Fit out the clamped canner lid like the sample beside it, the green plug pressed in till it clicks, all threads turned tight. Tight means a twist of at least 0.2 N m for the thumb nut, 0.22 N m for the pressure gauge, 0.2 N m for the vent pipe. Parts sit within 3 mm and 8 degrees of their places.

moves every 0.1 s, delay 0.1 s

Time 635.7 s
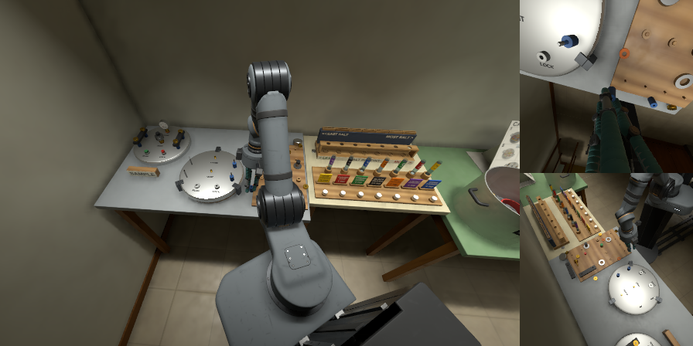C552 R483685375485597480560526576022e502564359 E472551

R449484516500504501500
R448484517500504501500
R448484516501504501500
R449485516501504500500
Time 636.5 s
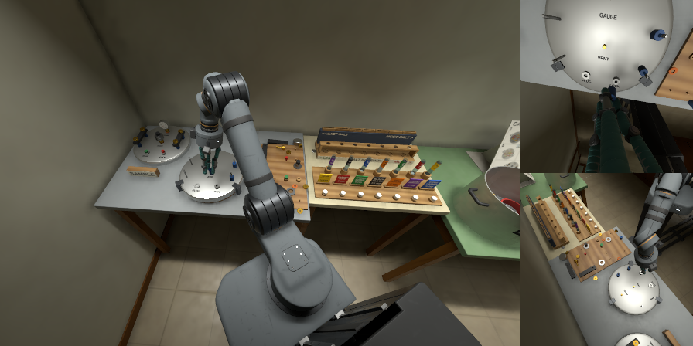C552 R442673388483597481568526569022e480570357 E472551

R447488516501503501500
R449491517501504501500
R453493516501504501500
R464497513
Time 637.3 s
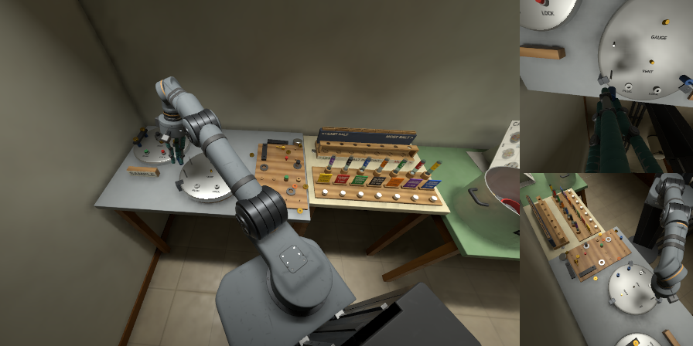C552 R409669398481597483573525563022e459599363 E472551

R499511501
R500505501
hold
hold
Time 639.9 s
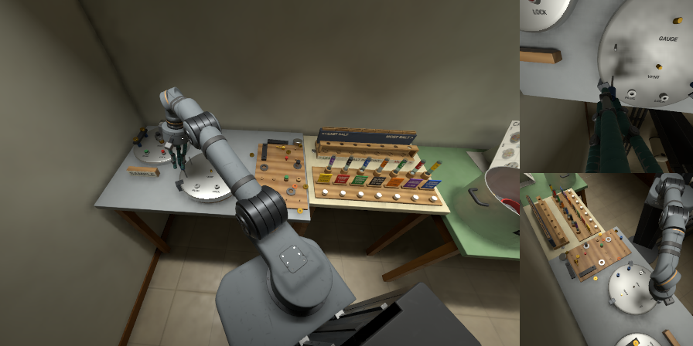C552 R409678398481597483573526563022e459601364 E472551

hold
hold
hold
R500502501
R500504501
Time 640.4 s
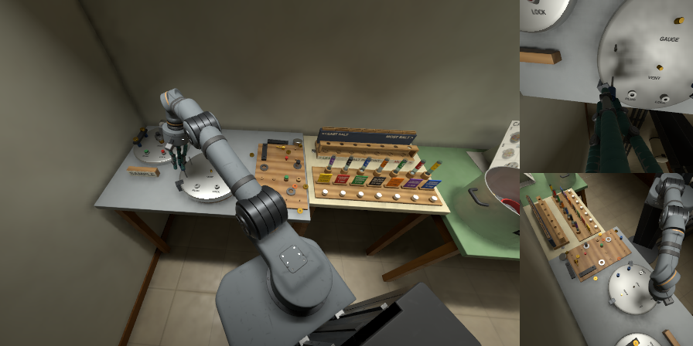C552 R409679398480597483573526563022e459601364 E472551

R500505501
R500505500
R500503500
hold
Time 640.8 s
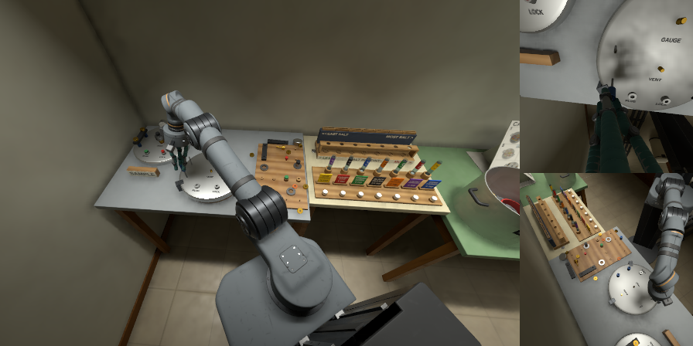C552 R409681398480597483573526563022e459602364 E472551

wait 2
R500504500
R500507500
R499508500
R499507500
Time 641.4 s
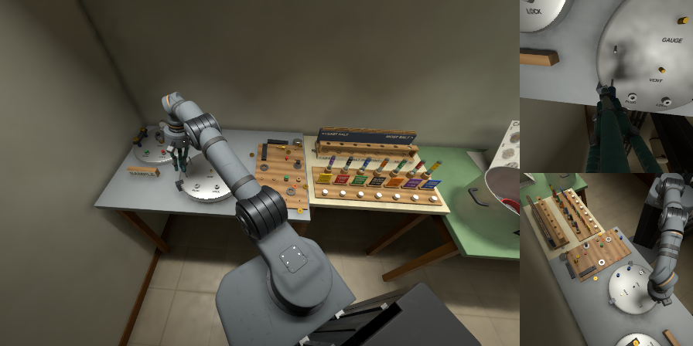C552 R409683398481597483573526563022e458603364 E472551

R500505500
hold
hold
hold
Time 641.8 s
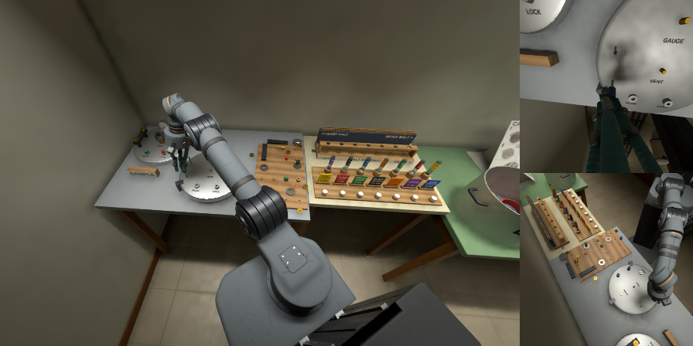C552 R408683398480597483573526563022e458604365 E472551

R500502500
R500499500
R499499501
R499500501
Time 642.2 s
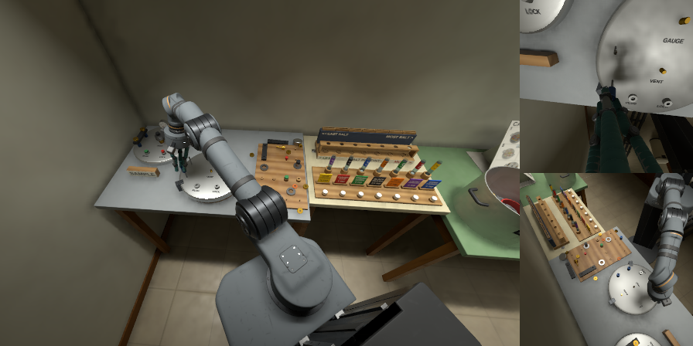C552 R409683398481597483573526563022e458604364 E472551

hold
R498501501
R498500500
R498500499
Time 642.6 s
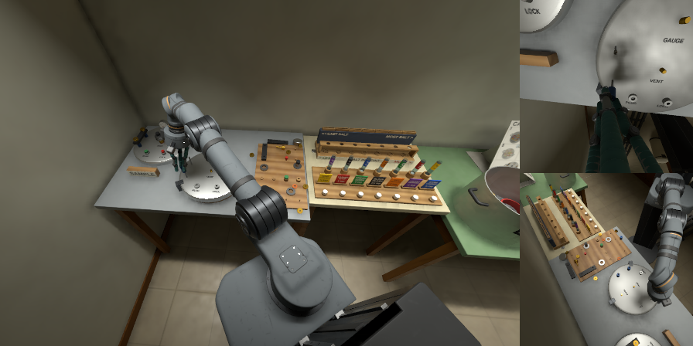C552 R408683398481597483574526563022e458605364 E472551

R499500499
R499500498
R500500498
R501500499
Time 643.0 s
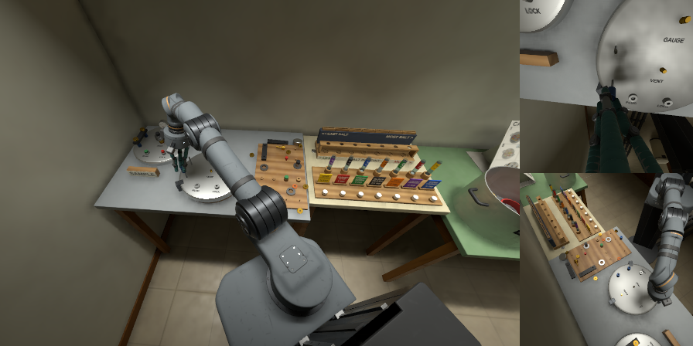C552 R409683398481597483573526563022e458603364 E472551

R501500500
R502500501
hold
R501500502
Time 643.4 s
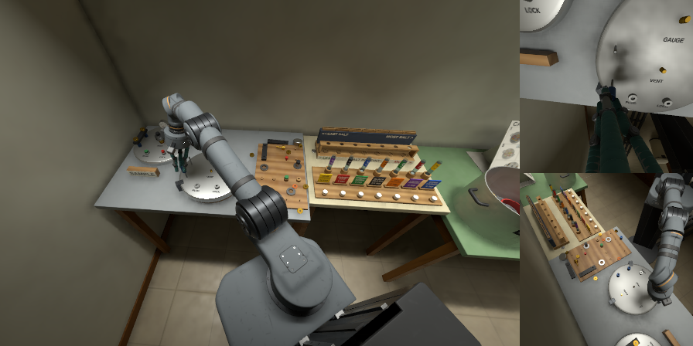C552 R409683398480597483573526563022e459602364 E472551

R500500502
R499500502
hold
R499500501
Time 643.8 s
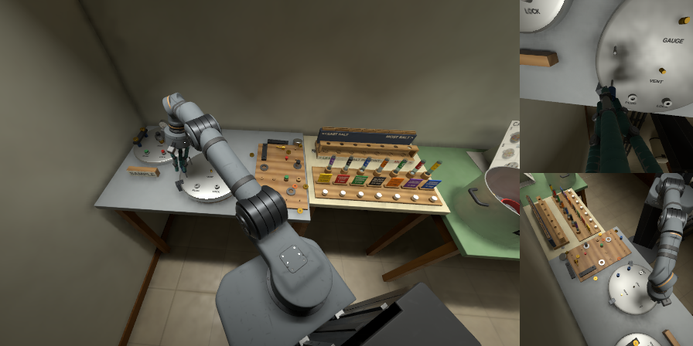C552 R409683398480596482573526563022e458604365 E472551

R498500501
hold
R499501500
R500501500
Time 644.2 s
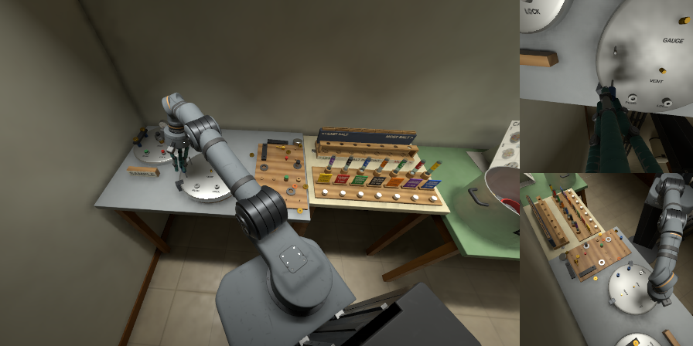C552 R409683398481597483573526563022e458604365 E472551

R500502500
R500503500
R500504500
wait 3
R500501500
R500499500
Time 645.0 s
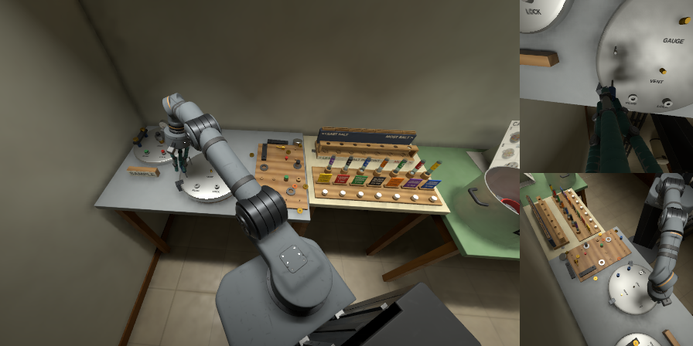C552 R408683398480597483573526563022e458603365 E472551

R499500501
R499500502
R500501502
R501501502
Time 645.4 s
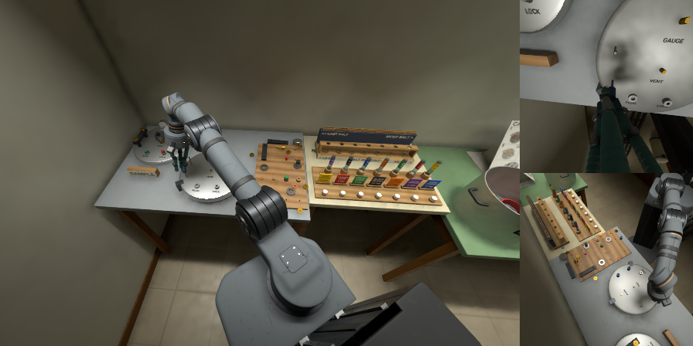C552 R409683398481597482573526563022e458605365 E472551

R502500501
hold
R502500499
hold
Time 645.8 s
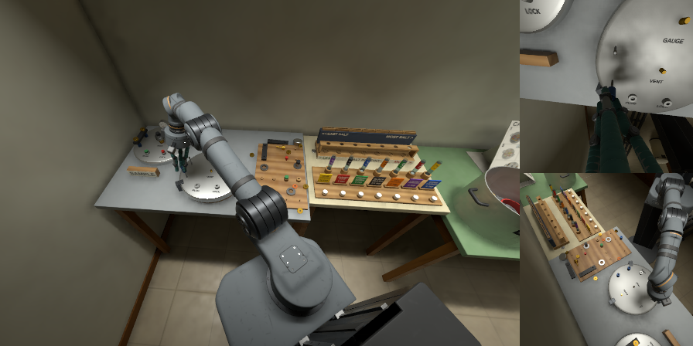C552 R409683398480596483573526563022e459603364 E472551

R500501498
R499501498
R498501498
hold
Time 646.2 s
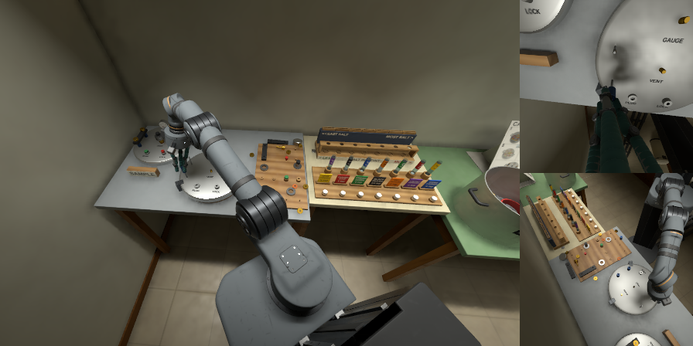C552 R409683398480597483573526563022e459602364 E472551

R497501500
R497501501
hold
R498501502
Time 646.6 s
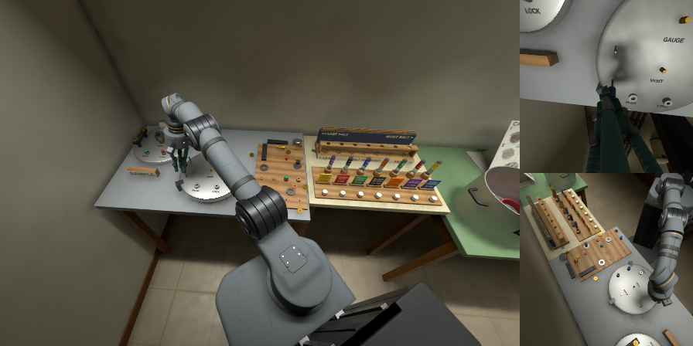C552 R408683398481597483574526563022e458604364 E472551

R499501503
hold
R500500503
R501500502
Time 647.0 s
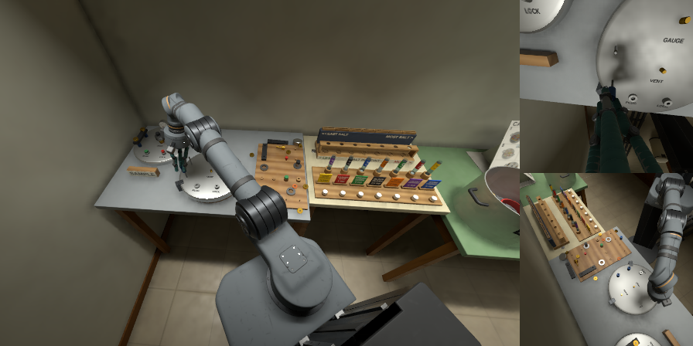C552 R408683398481597482573526563022e458605365 E472551

R501501501
R500501500
R500502500
R500504500
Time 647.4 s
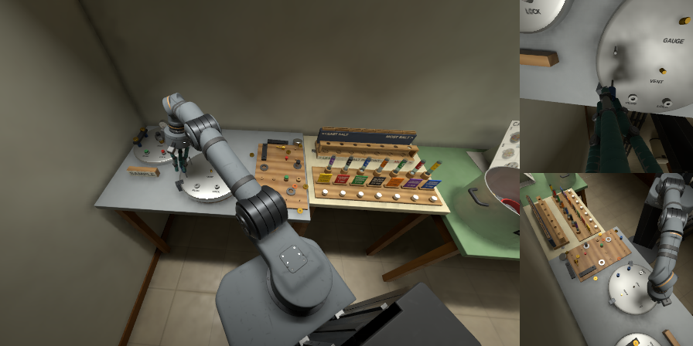C552 R409683398480597483573526563022e458604365 E472551

hold
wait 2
R500497500
R500490500
R499483500
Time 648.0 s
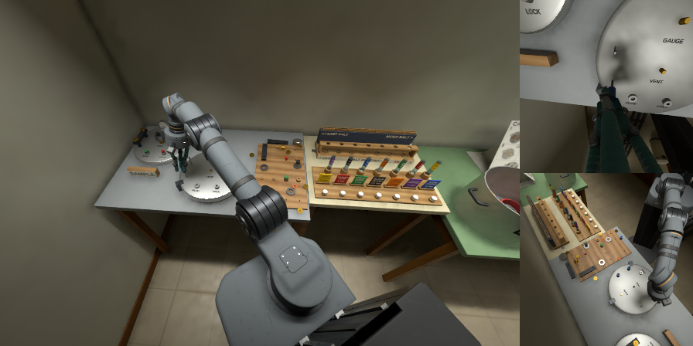C552 R409682398480597483573526563022e459603364 E472551

R500482500
R500484500
R500488499
R500493499
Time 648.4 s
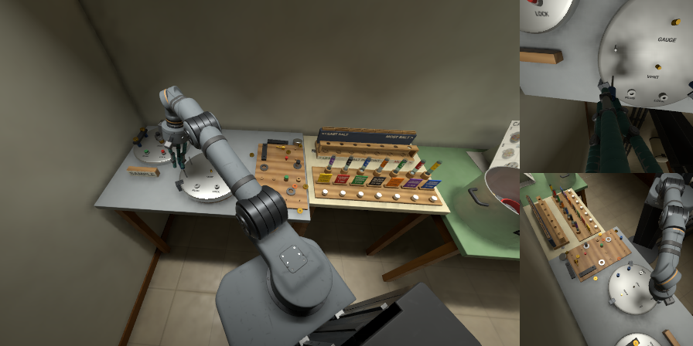C552 R409676398480597483573526563022e459601364 E472551

R500496499
hold
hold
hold
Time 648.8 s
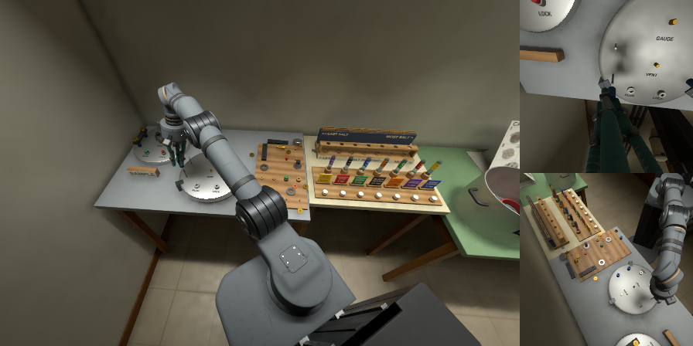C552 R409673398480597483573526563022e459601364 E472551

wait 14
R500506500
R500511500500500499500
R500513500
R499510500
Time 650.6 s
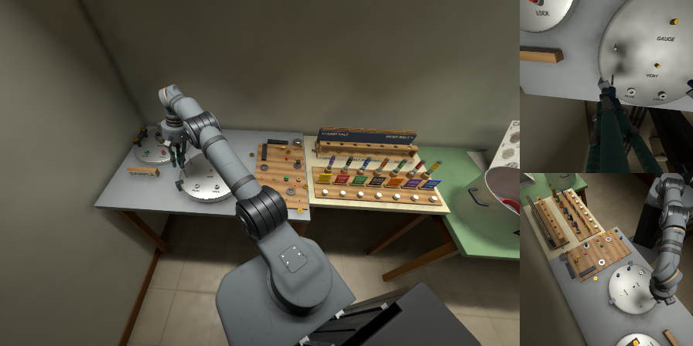C552 R409676398481597483574525563022e458603364 E472551

R500506500
hold
hold
hold
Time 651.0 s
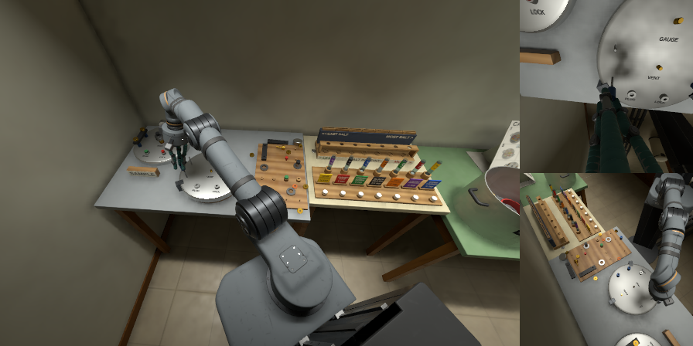C552 R409679398481597483574525563022e458603364 E472551

hold
R500502501
R500504501
R500505500
R500505500
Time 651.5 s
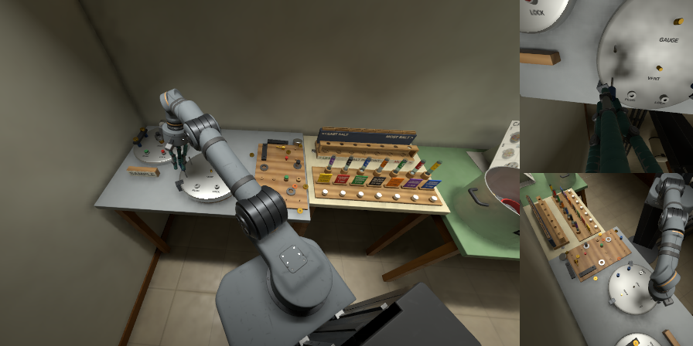C552 R409680398481597483574525563022e458604364 E472551

hold
R499501500
hold
hold
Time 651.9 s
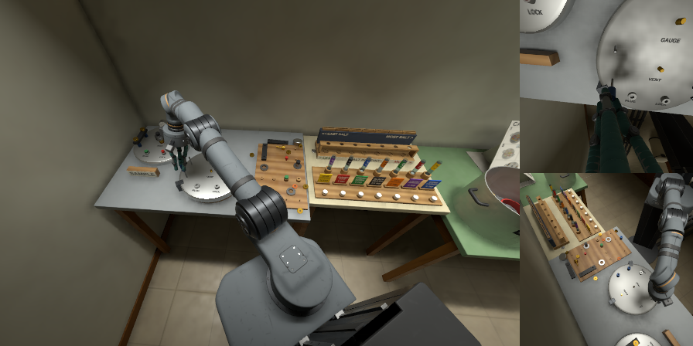C552 R409681398481597483574525563022e458604364 E472551

R500500500
hold
R500502500
R500506500
R500508500
R500507500
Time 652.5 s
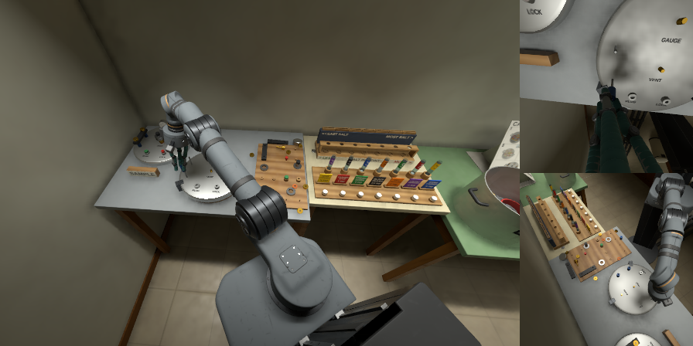C552 R409682398481597483574525563022e458605364 E472551

R500505500
hold
hold
hold
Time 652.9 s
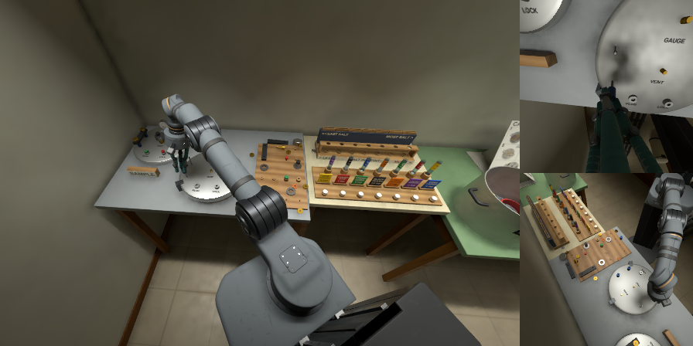C552 R409684398481597483574525563022e458605364 E472551

hold
R500508500
R500516500
R500520500
R500519501
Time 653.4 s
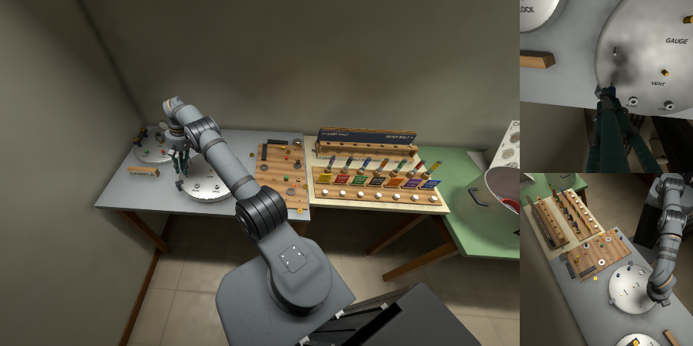C552 R409687398481597483574525563022e458606365 E472551

R499513501
R499508500
R500504500
R500502500
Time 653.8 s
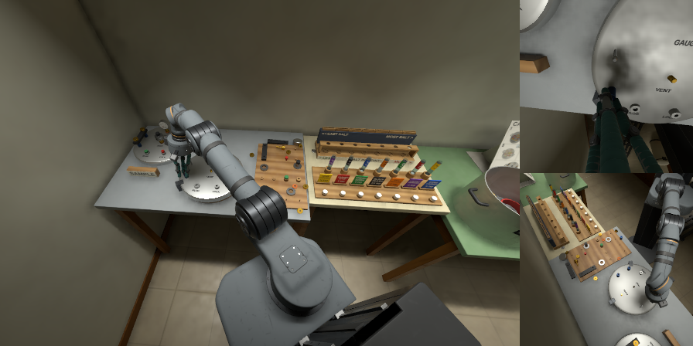C552 R408694398481597483574525563022e457610365 E472551

hold
hold
hold
R500501500500500500513
hold
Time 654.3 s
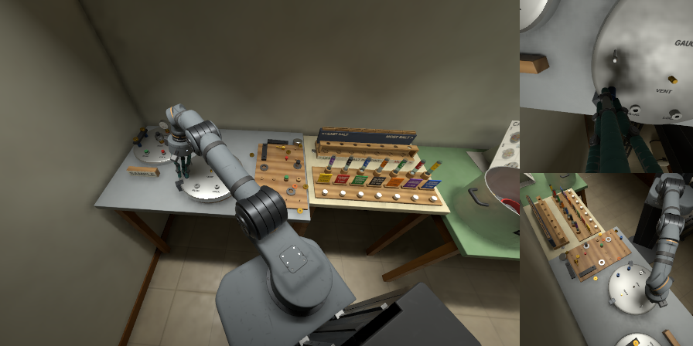C552 R409694398481597483574525563022e457610365 E472551

hold
hold
R500499500
hold
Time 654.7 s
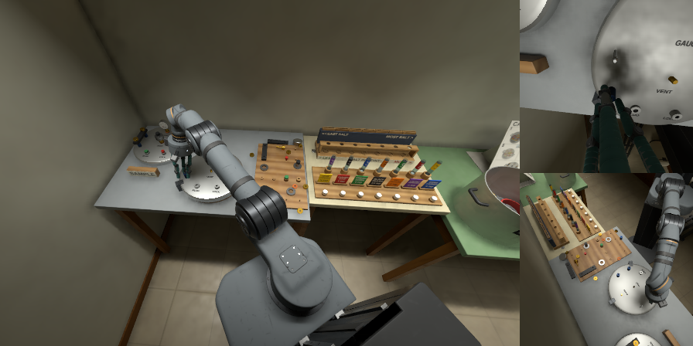C552 R409694398481597483574525563035e457610365 E472551

hold
hold
R502488502
R505476504
R509470505500498500500
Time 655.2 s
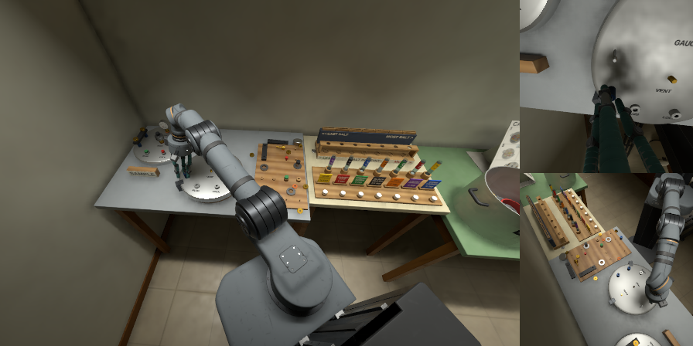C552 R409691399481597483574525563035e459607365 E472551

R513473502500495500500
R523481497501490499500
R536489490501485498500
R547494485501482498500
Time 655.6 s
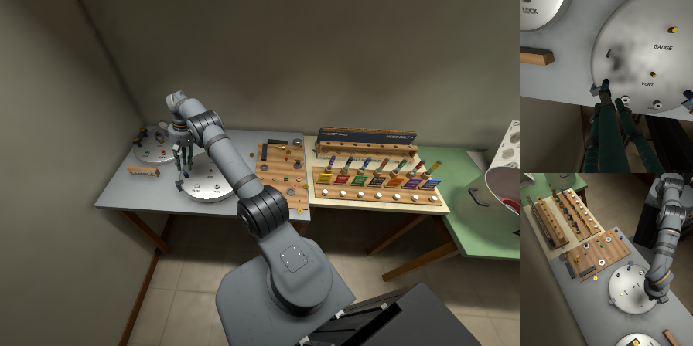C552 R417681399484597482567524571035e464594364 E472551

R553497483501480498500
R555500482500479498500
R555501482500479498500
R555502482499479498500e528479497
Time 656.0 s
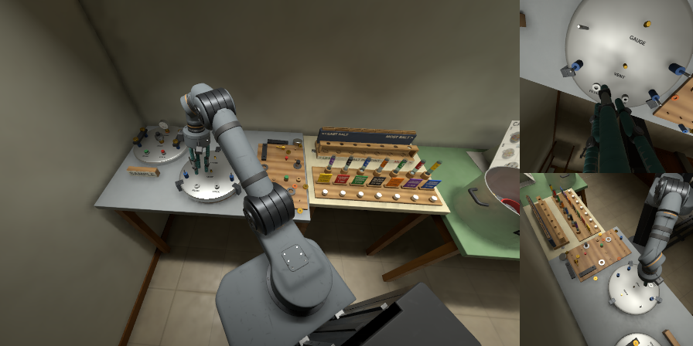C552 R436680393490598481547522586035e472581363 E472551

R554503481499479497500e527483497
R555504482499478497500e525485497
R554505482498478498500
R554505482497478498500
